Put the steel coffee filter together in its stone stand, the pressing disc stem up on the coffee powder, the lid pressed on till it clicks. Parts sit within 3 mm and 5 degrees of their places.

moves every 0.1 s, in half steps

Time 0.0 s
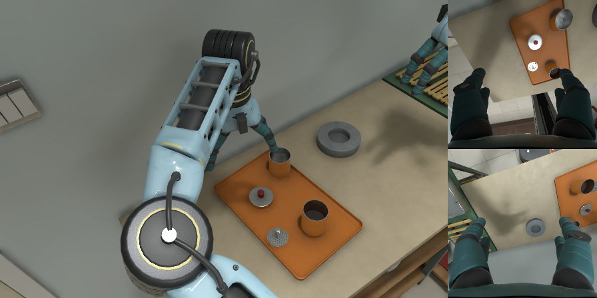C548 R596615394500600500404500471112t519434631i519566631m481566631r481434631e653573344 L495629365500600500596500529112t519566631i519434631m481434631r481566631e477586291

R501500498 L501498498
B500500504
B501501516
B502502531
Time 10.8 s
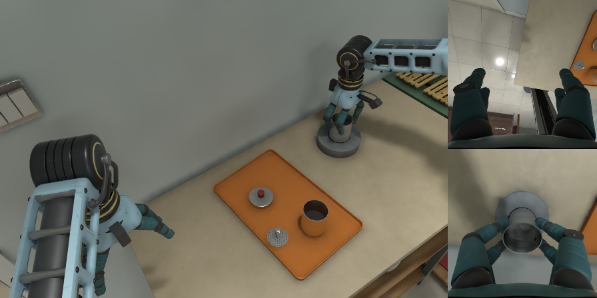C548 R564677429500600500427500431039t519473630i519527631m481528631r481471631e619603378 L449629313500600500573500569112t519566631i519434631m481434631r481566631e467586239

R502512497
R501512498
R502512497i501467486m501466486r501534486
R499512497
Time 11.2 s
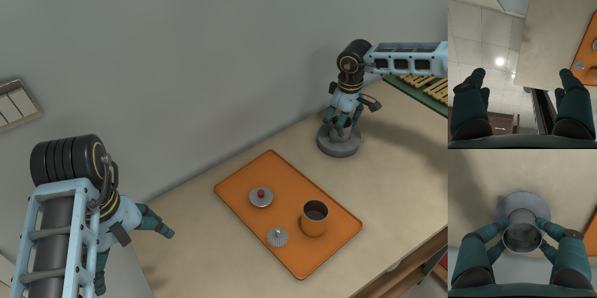C548 R564680429500600500427500431039t519473630i519527631m481528631r481471631e619604378 L449629313500600500573500569112t519566631i519434631m481434631r481566631e467586239

R500512496
R500512496
R502508497
hold
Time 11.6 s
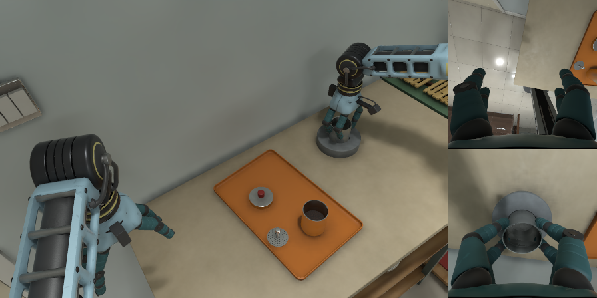C548 R564681429500600501427500431039t519473630i519527630m481528631r481471631e619605378 L449629313500600500573500569112t519566631i519434631m481434631r481566631e467586239

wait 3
Rt500510498i501482495m501482495r501518495
Rt500499500i500499500m500499500r500499500
Rt500498500i500502500m500502500r500498500
Rt500496500i500504500m500504500r500496500
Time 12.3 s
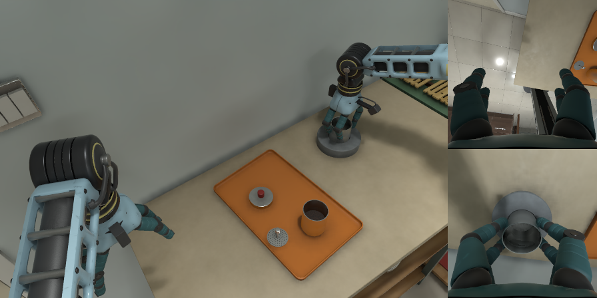C548 R564682429500600501427500431043t519470630i519529631m481530631r481468631e619605378 L449629313500600500573500569112t519566631i519434631m481434631r481566631e467586239

Rt500492500i500510500m500510500r500492500
Rt500490501i500511500m500510500r500491500
Rt499493501i500508500m500507500r500494500
Ri500503500m500503500r500498500
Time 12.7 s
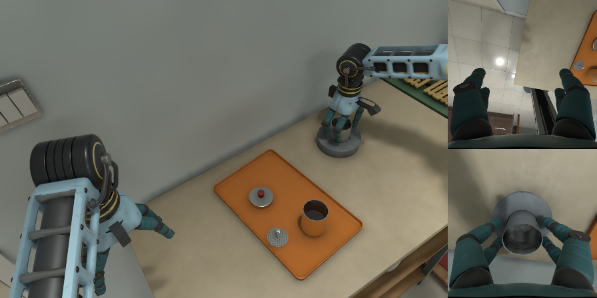C548 R564682429500600500427500431062t519461631i519539631m481539631r481461631e619605378 L449629313500600500573500569112t519566631i519434631m481434631r481566631e467586239

R499488497
R499474497t500501500
R499452497
R500430496
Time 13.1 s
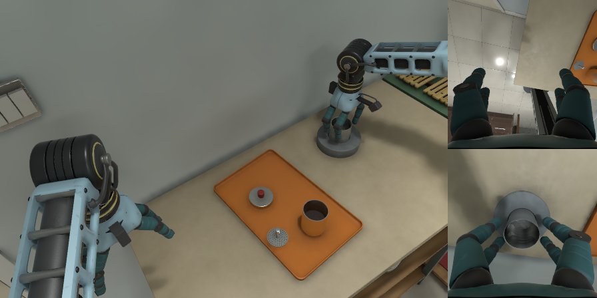C548 R564678429500600501427500431062t518461631i519539631m481539631r481461631e619604378 L449629313500600500573500569112t519566631i519434631m481434631r481566631e467586239

R492422476
R477430440498500499500
R463450410
R454470387
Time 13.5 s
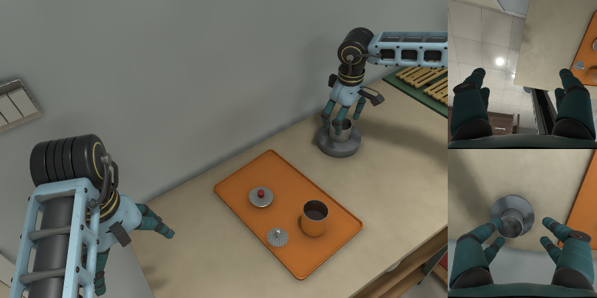C548 R560667420500600500427500431061t518461631i519539631m481539631r481461631e623599377 L449629313500600500573500569112t519566631i519434631m481434631r481566631e467586239

R451484378e506476494
R449490372
R449494372
R448494371
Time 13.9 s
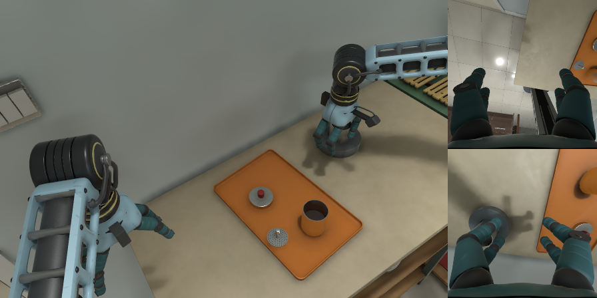C548 R552666400500600501427501431061t518462631i519539631m481539631r481461631e624596376 L449629313500600500573500569112t519566631i519434631m481434631r481566631e467586239

R448496371
R448494371
R449496372
R448496371e446478496
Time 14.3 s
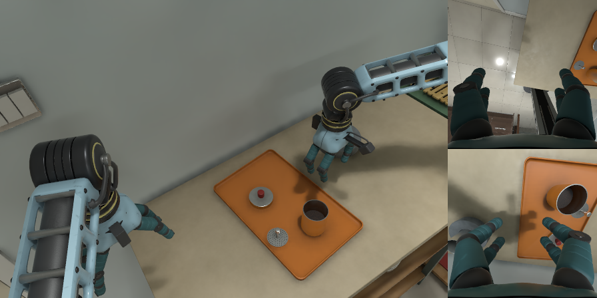C548 R544665380500600501427501431061t518462631i519539631m481539631r481461631e619593376 L449629313500600500573500569112t519566631i519434631m481434631r481566631e467586239

R452496376e442476494
R455498385
R464508405
R471520427
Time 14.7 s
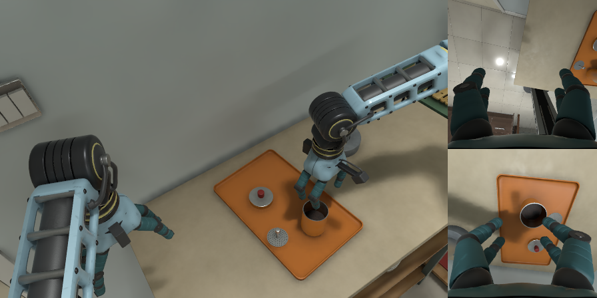C548 R537665363501600501427501431061t518462631i519539631m481539631r481461631e611589375 L449629312500600500573500569112t519566631i519434631m481434631r481566631e467586239

R482528450
R491528473
R497520486
R502512494
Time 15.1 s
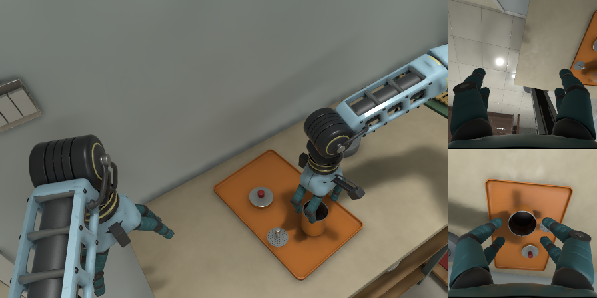C548 R535669358501600500427500431061t518462631i519539631m481539631r481461631e606590374 L449629313500600500573500569112t519566631i519434631m481434631r481566631e467586239

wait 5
R502500501
hold
hold
hold
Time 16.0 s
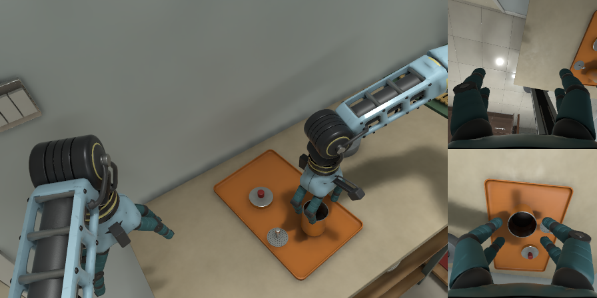C548 R535670358500600500427500431061t518462631i519539631m481539631r481461631e606591375 L449629313500600500573500569112t519566631i519434631m481434631r481566631e467586239

R503514499i500499500m500499500r500501500
R503530499t500505500i500492500m500492500r500508500
R503546499t500502500i500497500m500497500r500503500
R503552499t500507499i500489499m500489499r500511499
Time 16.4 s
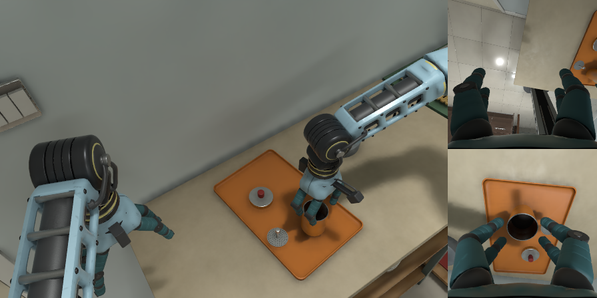C548 R535674359500600500427500431054t518464631i519535631m481535631r481465631e605592375 L449629313500600500573500569112t519566631i519434631m481434631r481566631e467586239

R503546499502500501500t500499500i500501500m500501500r500499500
R503534499
hold
Rt500499500
